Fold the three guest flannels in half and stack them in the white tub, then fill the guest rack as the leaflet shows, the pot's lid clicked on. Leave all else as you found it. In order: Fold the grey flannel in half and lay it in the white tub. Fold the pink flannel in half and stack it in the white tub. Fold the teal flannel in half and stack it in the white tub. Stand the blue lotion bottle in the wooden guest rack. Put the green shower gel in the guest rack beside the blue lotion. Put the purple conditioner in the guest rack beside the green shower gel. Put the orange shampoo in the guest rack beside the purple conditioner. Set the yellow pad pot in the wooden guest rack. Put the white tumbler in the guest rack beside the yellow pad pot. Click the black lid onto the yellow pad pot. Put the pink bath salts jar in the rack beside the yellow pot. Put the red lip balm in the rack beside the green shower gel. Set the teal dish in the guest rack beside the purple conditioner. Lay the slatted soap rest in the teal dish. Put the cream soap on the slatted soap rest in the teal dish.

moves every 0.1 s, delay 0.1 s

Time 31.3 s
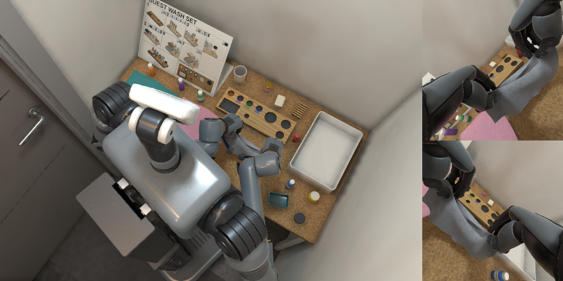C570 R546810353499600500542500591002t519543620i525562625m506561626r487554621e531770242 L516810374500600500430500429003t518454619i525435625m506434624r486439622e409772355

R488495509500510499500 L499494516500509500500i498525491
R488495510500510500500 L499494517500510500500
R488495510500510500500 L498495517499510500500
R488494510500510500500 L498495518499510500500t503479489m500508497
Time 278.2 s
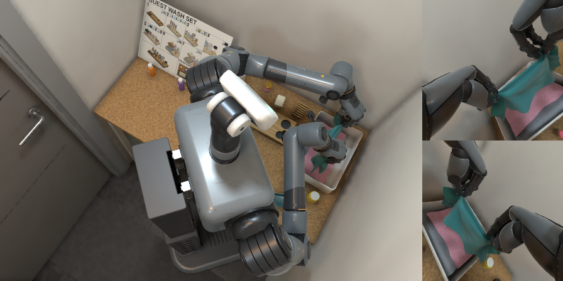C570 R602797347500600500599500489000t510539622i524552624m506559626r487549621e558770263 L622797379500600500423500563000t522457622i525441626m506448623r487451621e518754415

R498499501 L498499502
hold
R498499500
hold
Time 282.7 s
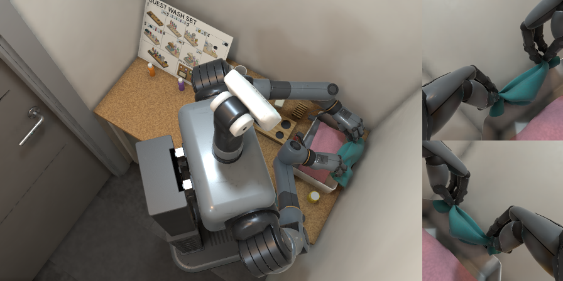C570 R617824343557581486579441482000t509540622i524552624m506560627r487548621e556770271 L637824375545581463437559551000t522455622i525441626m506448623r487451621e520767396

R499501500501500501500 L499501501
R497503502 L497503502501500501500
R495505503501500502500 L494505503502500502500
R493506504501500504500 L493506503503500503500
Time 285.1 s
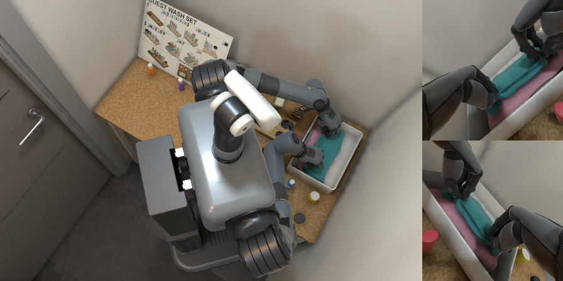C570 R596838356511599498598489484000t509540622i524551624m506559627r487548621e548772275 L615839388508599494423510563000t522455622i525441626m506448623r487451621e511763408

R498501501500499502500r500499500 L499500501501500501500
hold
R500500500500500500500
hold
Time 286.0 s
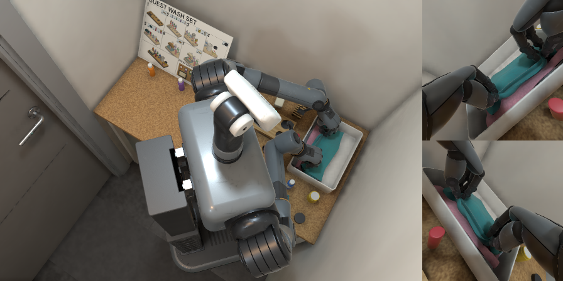C570 R595839357507600499599492485000t509540622i524551624m506559627r487548621e548772275 L614839389506600495423508563000t522455622i525441626m506448623r487451621e511763408

R498502501500500503500 L498502501502500502500
R498501501500499502500 L498502502
L499501501501500501500
hold
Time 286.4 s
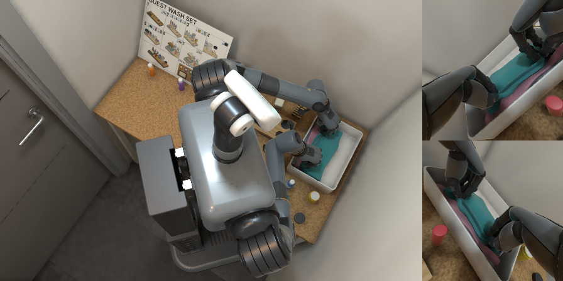C570 R594839358504600499599496486000t510540622i524551624m506559627r487548621e548772275 L613840389503600498422504563000t522455622i525441626m506448623r487451621e511763408

hold
hold
Rt511529486i499486493m500485493r500502500 Lt500477487i498523490m500505497r500499500
Rt509513495i500498498m500494496r499508500 Lt497492495i499511495m500497499r499492501
Rt507494500i501511500m500504497r498517500 Lt496511501i500497498m500488501r499488500
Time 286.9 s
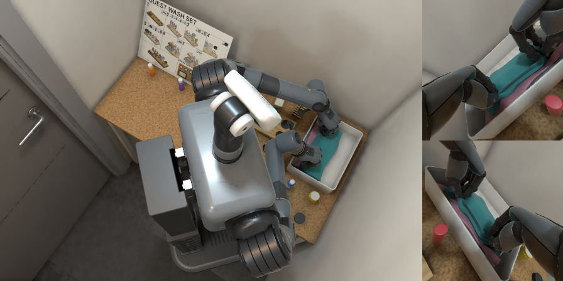C570 R594839358504600499599496486000t510540622i524551624m506559627r487548621e548772275 L613840389503600498422503563000t522455622i525441626m506448623r487451621e511763408

Rt507487501i501515501m500508498r499514500 Lt495518502i501493499m500486502r498483501
Rt507485501i501515501m500508499r499508499 Lt495520502i501492499m500485502r499489500
Ri501509501r499506500 Lt498513501m500493501r499493500
R500500500t500496500i500502500m500501500 Lt499504500i500498500m500498500
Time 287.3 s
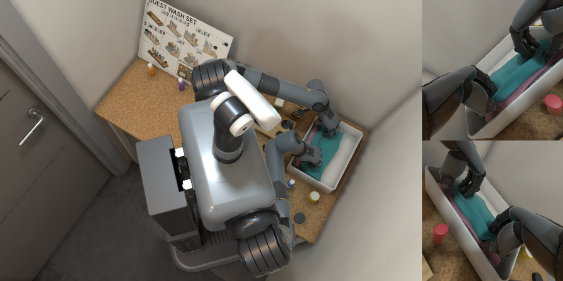C570 R594840358504600499599496486025t518526623i525568625m506568625r486564621e548772275 L613840389503600498422503563025t517474623i525433624m506432624r486434621e511763408

Rt499500500i500499500 Lt500499500
hold
R500500500
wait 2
R499497500 L499496500
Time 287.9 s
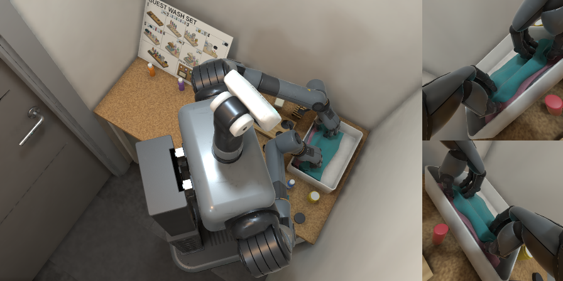C570 R594840358504600499599496486024t517526623i525567625m506567624r486567621e548772275 L613840389503600498422503563024t517474623i525433625m506432624r486433621e511763408

R499493500 L499493501
R498490501500499500500 L498490502
R498487501500498500500 L497487501
R498484501500498500500e504499494 L497484501
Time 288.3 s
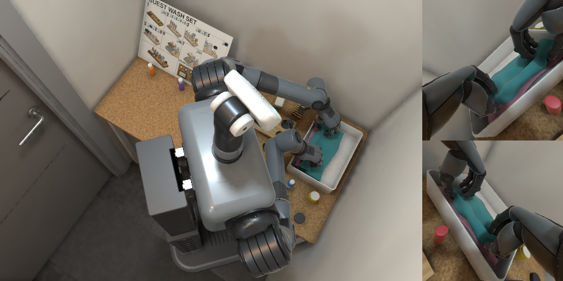C570 R593836358504600499599496487024t517526623i525567625m506567624r486567621e548773274 L613835390503600498422503563024t517474623i525433625m506432624r486433621e509762410

R497482501500497500500 L497482501
R498482501500497501500 L499482502
R499482499500497501500 L500482501500500501500
R500482499 L501482501
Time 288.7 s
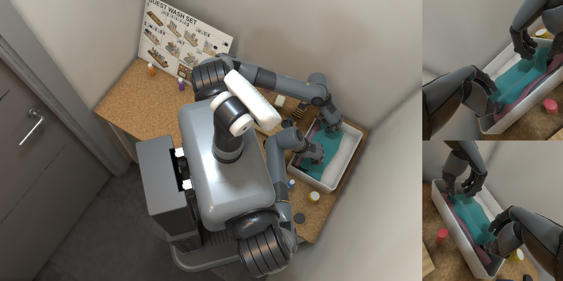C570 R593828358503600500600497492024t517526623i525567625m506567624r486567621e549773271 L612828390502600498422503563024t517474623i525433625m506432624r486433621e507760413

R501482498500498501500 L502482501
R501482497500498501500 L503481500500500501500
R501482497500498501500 L504481500501500501500
R501482497500498501500 L504481500501500501500
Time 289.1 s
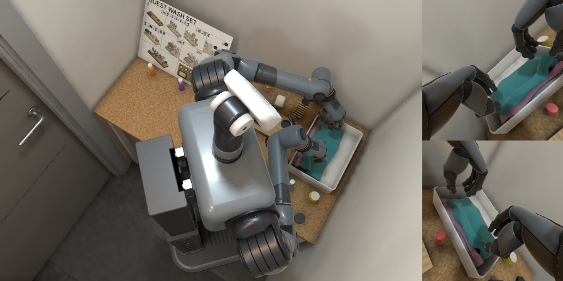C570 R593821357502600500600498494024t517526623i525567625m506567624r486567621e550773270 L613821391502600499422502563024t517474623i525433625m506432624r486433621e507758414

R502482497500498501500 L503482500
R501484497500498501500e506498496 L503484501
R501487498 L502487500501500501500
R501490498 L502490500
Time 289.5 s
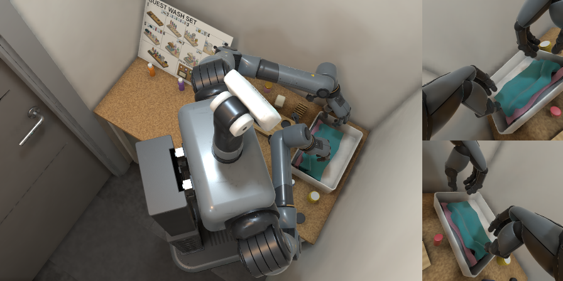C570 R593814356501600500600499497024t517526623i525567625m506567624r486567621e551772268 L614813391501600500422501563024t517474623i525433625m506432624r486433621e508756416

R500493499500499500500 L501494500
L500497500
R500499500
hold
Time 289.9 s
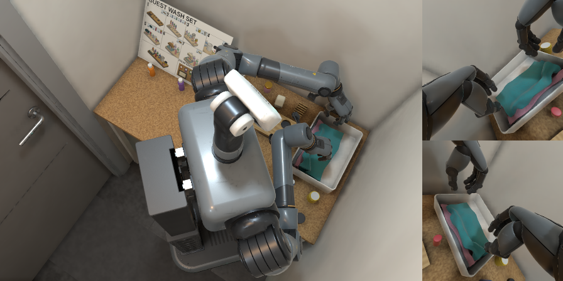C570 R593811356501600500600499498024t517526623i525567625m506567624r486567621e552772267 L614811391500600500422500563024t517474623i525433625m506432624r486433621e509756417

hold
R502503498t500504500i500496500m500495500r500494500
R505506495
R508510492500501501500t500504500i500495500m500495500r501494500
R510512491t500503500i500495500m500495500r500494500
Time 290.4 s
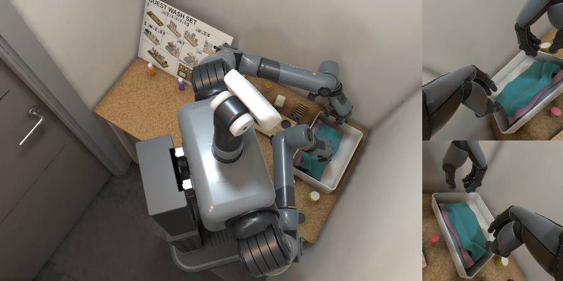C570 R595814354500600500600500498016t517530623i525563625m506562624r486561621e552772265 L614811391500600500422500563024t517474623i525433625m506432624r486433621e509756417

R512514489500501500500t500503500i500495500m500495500
R514516488500501499500t500503500i500495500
R514517488500502500500t500503500
R513517488t500503500
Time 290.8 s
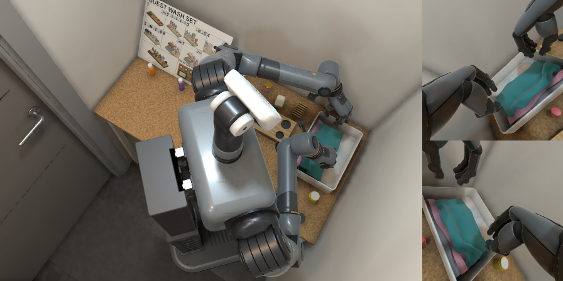C570 R600819350500600500600500496009t517533623i525558625m506558624r487557621e553772263 L614811391500600500422500563024t517474623i525433625m506432624r486433621e509756417

R512519489t500499500
R510520491500501499500t500505498i500496498m500498499
R508521493t500501500i500499500m500499500e503499497
R506522494t500504500i500498500
